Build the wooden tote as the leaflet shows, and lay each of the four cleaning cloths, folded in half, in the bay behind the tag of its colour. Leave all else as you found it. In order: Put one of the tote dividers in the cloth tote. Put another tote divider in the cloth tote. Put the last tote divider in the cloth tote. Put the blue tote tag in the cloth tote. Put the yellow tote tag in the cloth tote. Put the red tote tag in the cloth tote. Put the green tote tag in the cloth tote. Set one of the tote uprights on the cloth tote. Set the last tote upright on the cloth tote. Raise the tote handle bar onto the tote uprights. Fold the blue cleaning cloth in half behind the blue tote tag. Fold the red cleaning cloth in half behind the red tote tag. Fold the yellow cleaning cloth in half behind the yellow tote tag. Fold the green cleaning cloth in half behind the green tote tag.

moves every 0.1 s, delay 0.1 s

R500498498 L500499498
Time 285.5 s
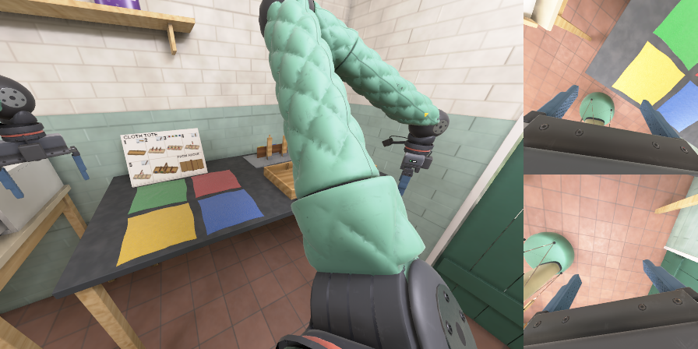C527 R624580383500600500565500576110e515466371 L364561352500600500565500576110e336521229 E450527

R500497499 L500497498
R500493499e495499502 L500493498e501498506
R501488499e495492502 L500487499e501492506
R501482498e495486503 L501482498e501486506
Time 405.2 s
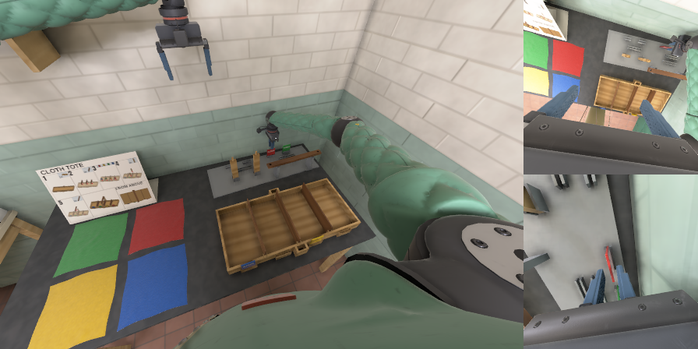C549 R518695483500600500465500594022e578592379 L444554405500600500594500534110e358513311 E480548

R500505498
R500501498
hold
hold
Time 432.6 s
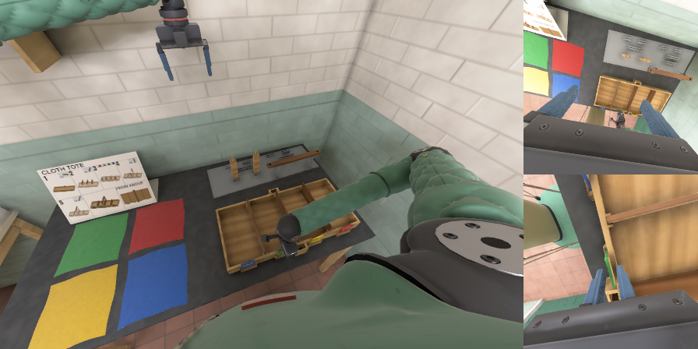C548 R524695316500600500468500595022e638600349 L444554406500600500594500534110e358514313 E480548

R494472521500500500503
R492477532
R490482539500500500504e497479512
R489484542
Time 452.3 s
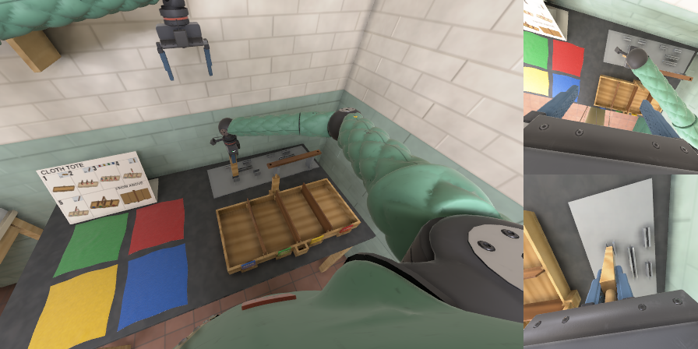C549 R462669428500600500465500594017e578583382 L444554405500600500594500534110e359513312 E480548

R514473483500502500500e512492500
R516475481499502500500e514493499
R515478482499502500500
R512482485
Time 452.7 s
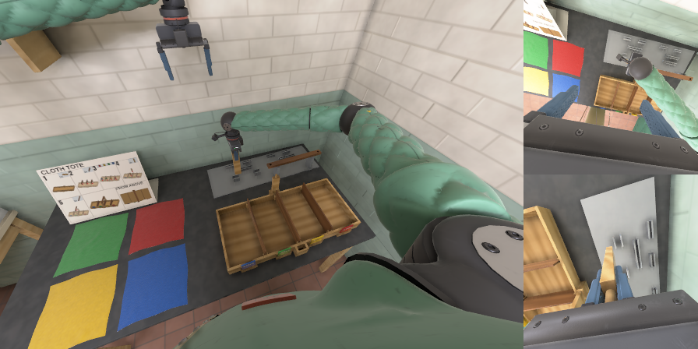C549 R468659422500600500467500595017e587578381 L444554405500600500594500534110e359513312 E480548

R508487488
R506491492
R502495495
hold
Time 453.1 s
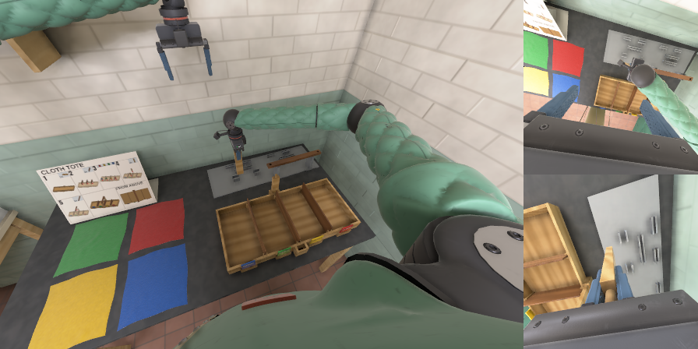C549 R471656419500600500468500595017e590577381 L444554405500600500594500534110e359513312 E480548

hold
hold
B499500500
B491500500
B476500500
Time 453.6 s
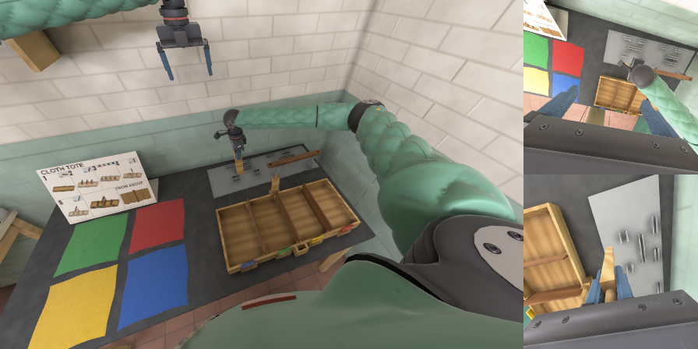C549 R471656418500600500468500595017e591577381 L444554405500600500594500534110e359513312 E480548

B460500500
B449500501
B446499502
R500494493501501500500 B450497503
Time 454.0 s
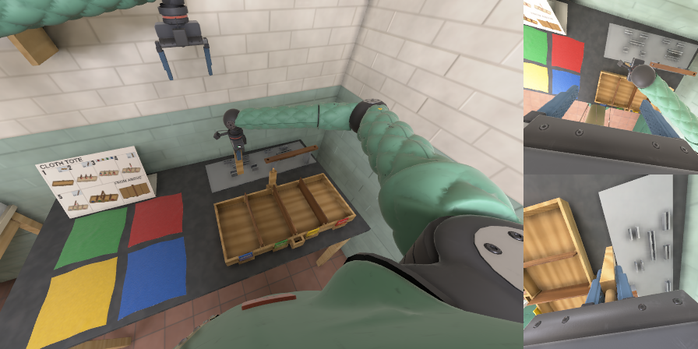C549 R472656414500600499468501595017e593576375 L445555402500600499594501534110e359512305 E480548

B460497503
B479499500
R497510513
hold
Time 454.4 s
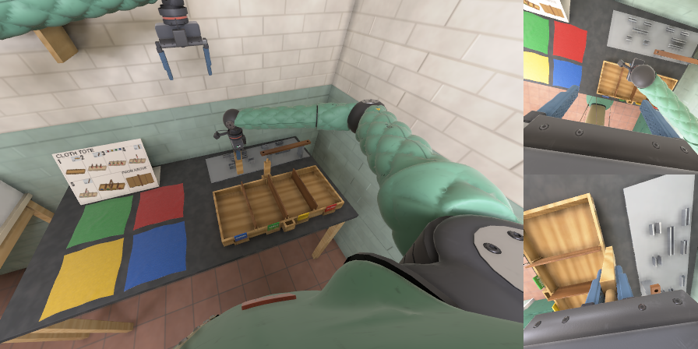C548 R470654422500600501468499595017e587578388 L443552408499600501594500533110e358515320 E480548

hold
hold
hold
hold
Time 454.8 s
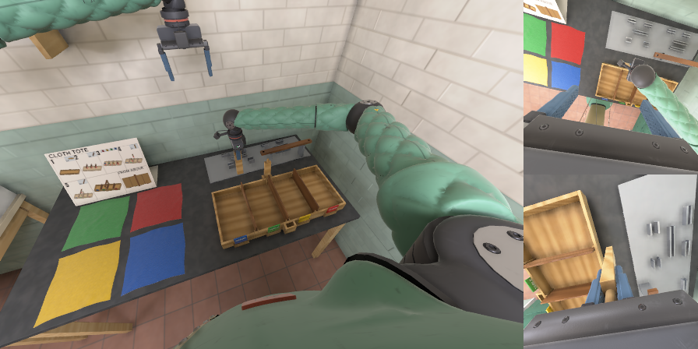C549 R471658418500600499469501595017e591577377 L444556405500600499594500534110e360513308 E480548

hold
hold
hold
hold
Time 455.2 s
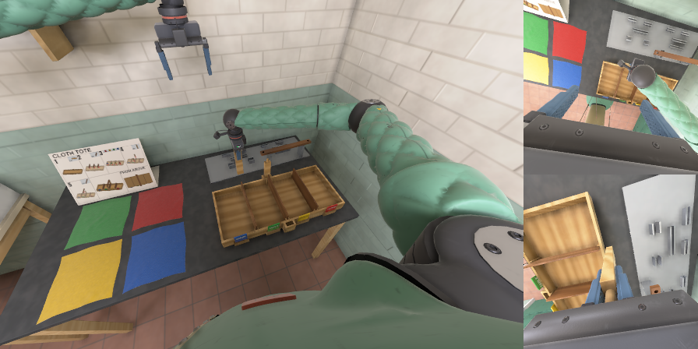C548 R471654419500600501468499595017e591577383 L444553405500600501594500533110e358513313 E480548

R499500502 L498501502 B500500500
L499497496
R501494494
hold
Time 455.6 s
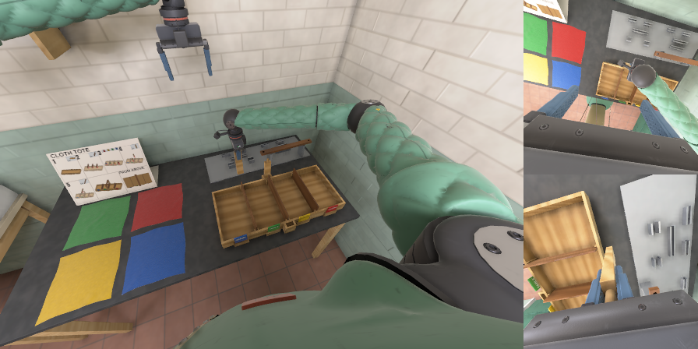C549 R471656418500600500468500595017e591577379 L444554405500600499594500534110e359513310 E480548

hold
R502499496
R505500493
R511500488
